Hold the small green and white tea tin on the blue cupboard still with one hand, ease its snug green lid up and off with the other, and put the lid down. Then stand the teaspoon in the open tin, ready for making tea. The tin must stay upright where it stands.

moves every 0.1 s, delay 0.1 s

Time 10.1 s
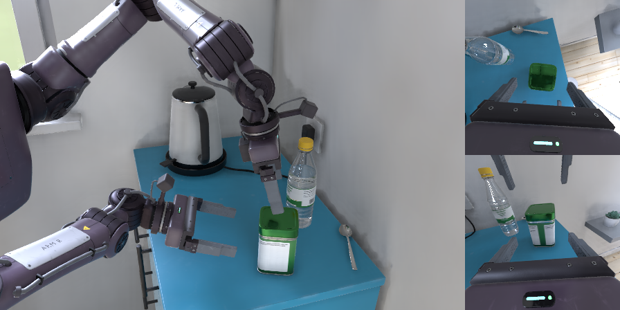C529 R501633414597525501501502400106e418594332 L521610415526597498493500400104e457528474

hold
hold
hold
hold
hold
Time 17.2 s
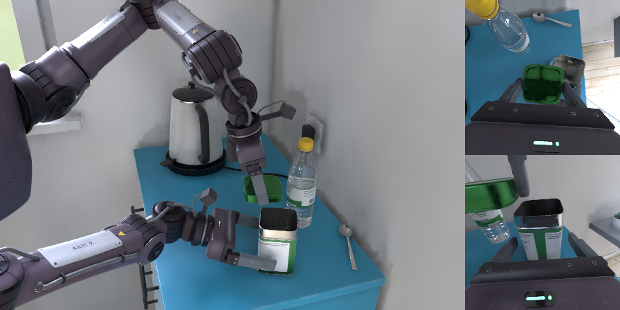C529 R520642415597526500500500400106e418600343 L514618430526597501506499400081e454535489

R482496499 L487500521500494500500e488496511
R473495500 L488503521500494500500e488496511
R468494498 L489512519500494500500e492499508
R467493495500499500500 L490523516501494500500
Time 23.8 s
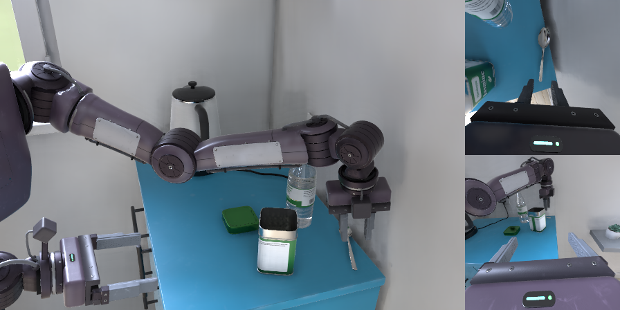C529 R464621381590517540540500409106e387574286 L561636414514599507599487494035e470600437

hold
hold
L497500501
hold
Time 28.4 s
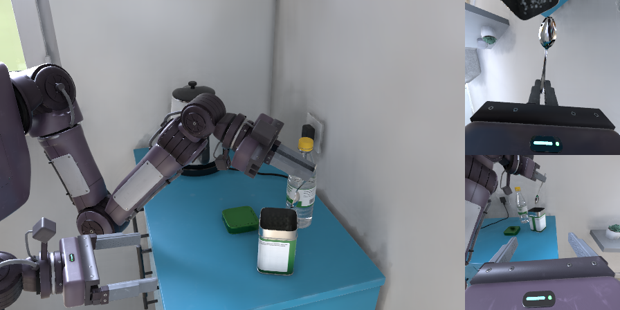C529 R464621381590517540541500409106e387574286 L533593407589533469540477589008e426643438

L484496512483491497500e487505529
L490497508490495498500e493502517
L496498504496498499500e498500507
Le501500502
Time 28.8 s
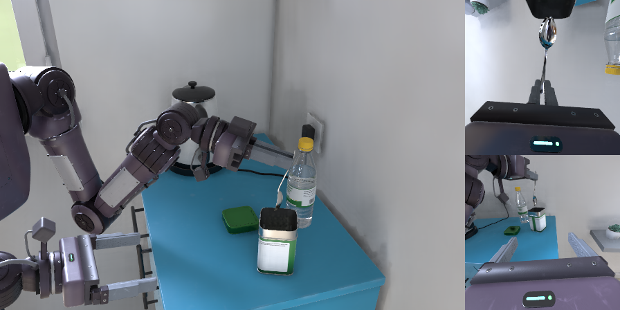C529 R464621381590517540541500409106e387574286 L526592412594522475526498596008e418646451

L499500500500500500500
hold
hold
L499504500500500501500
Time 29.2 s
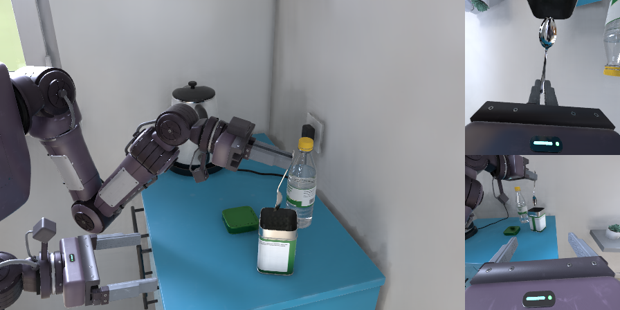C529 R464621381590517540540500409106e387574286 L525592413595521475525500597008e418647452

L500511500500500502500
L501520500501500504500
L501526500502500505500
L501530500502500506500
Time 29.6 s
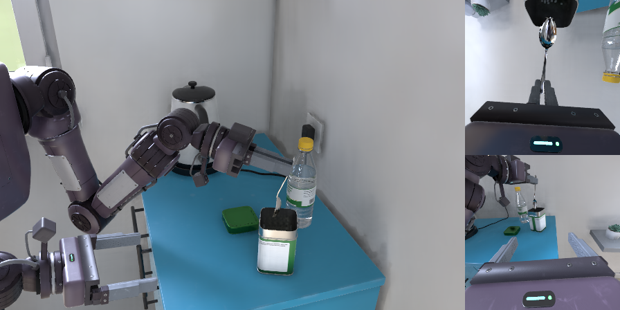C529 R464621381590517540540500409106e387574286 L526595413594523475525501597008e416647451

L501530500501500506500
L501530499501500506500
L501530499502500505500
L501527500502500505500
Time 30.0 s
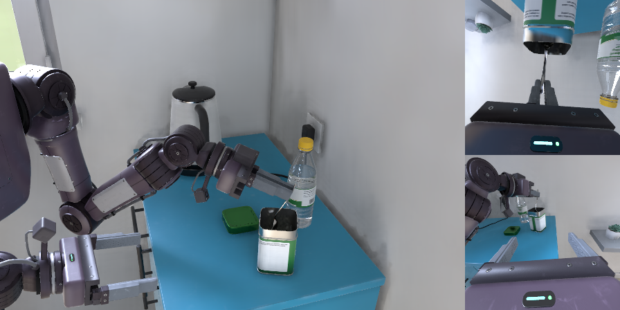C529 R464621381590517540540500409106e387574286 L526608413592532476525501597008e410648451

L500523500501500504500
L499516501501500503500
L499511501
L499507501
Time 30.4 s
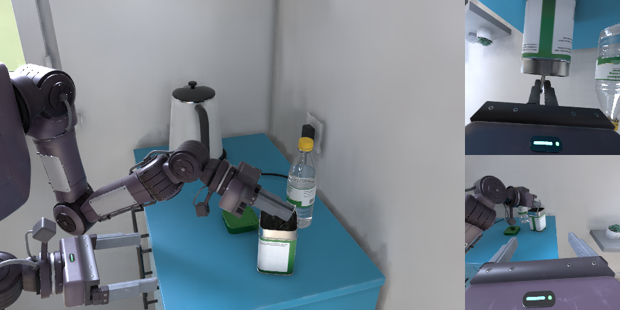C529 R464621381590517540540500409106e387574286 L527621412589540477525500597008e407648452

L498506500
L498506500
L498506500
L498503501
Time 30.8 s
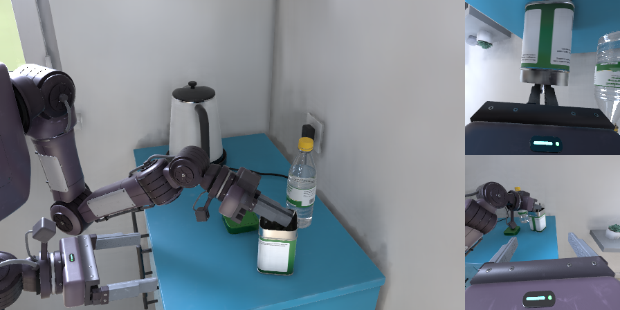C529 R464621381590517540540500409106e387574286 L527624412589540477525500597008e405648452

hold
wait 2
L499499500500500500511
hold
hold
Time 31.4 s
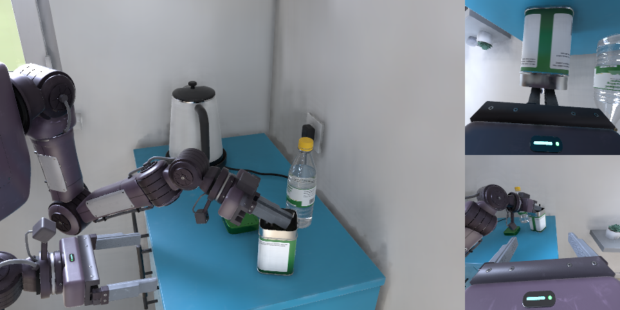C529 R464621381590517540540500409106e387574286 L527625412589540477525500597008e404648452

hold
hold
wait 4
L499498501
L496494501
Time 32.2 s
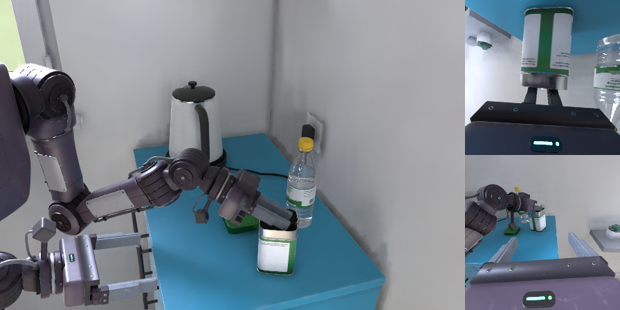C529 R464621381590517540540500409106e387574286 L527625412589540477525500597019e404648452

L492487502
L489482503499500499500
L489480503499500498500
L489474502499500495500
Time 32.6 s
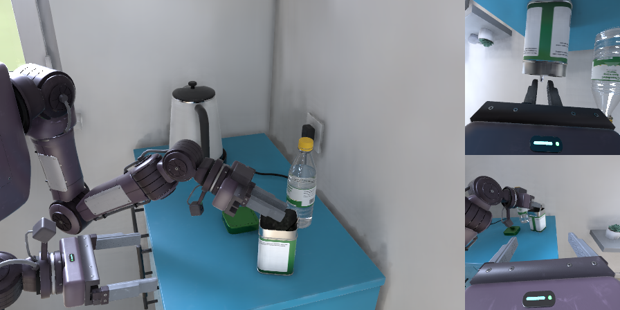C529 R464621381590517540540500409106e387574286 L523619413589539477525501597019e404648453

L488463502497500489500
L487456502496500485500
L486454502496500484500e496500504
L488461501496500486500
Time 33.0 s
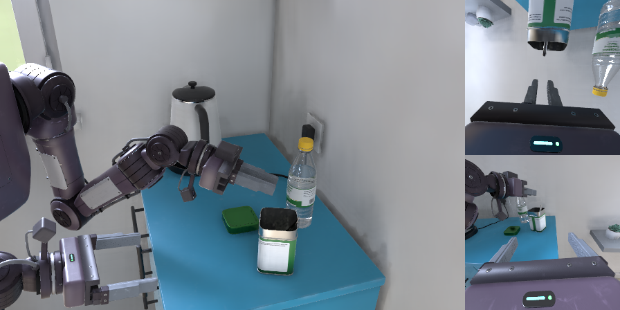C529 R464621381590517540541500409106e387574286 L518603414594522475525500597019e404648456

L492473501497500490500
L496485501499500495500
L498494501
hold
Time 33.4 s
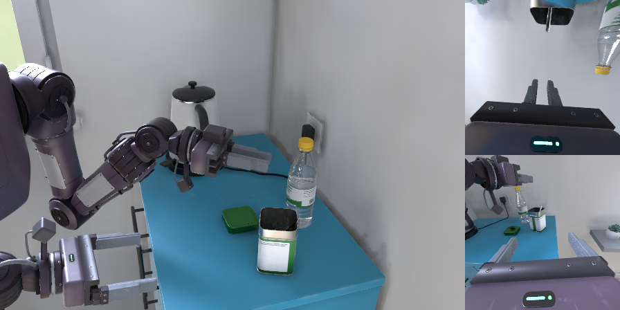C529 R464621381590517540540500409106e387574286 L516593414596510475525500597019e403648457

hold
hold
hold
hold
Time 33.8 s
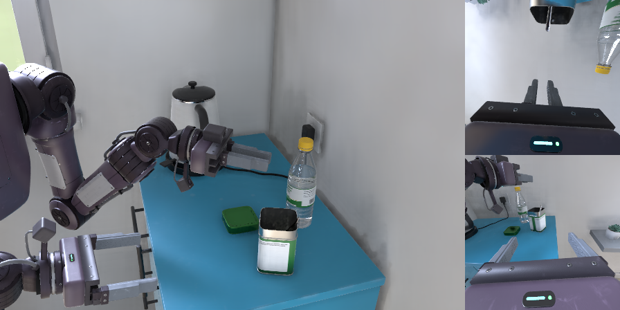C529 R464621381590517540540500409106e387574286 L516593414596510475525500597019e403648457

hold
hold
hold
hold
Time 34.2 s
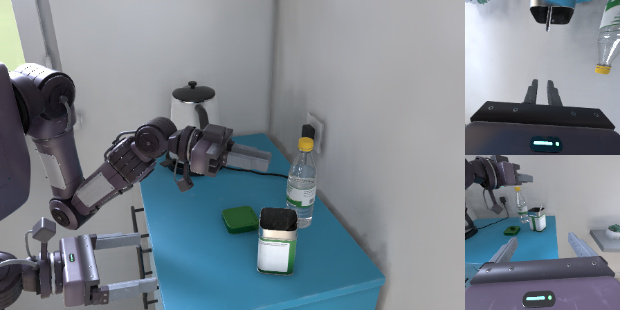C529 R464621381590517540540500409106e387574286 L516593414596510475525500597019e403648457

done
